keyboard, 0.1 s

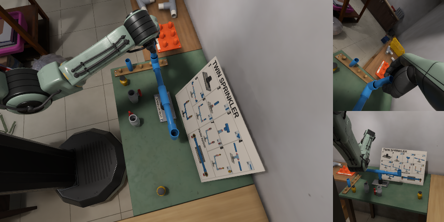R -71 579 495, 22 97 9, -24 -3 97, 17, tips 20 38 148, 31 76 150, 8 73 149, -14 51 68. Base. Camera 821, -2 94 35, 100 2 0

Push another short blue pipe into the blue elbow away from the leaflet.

> f2 x15
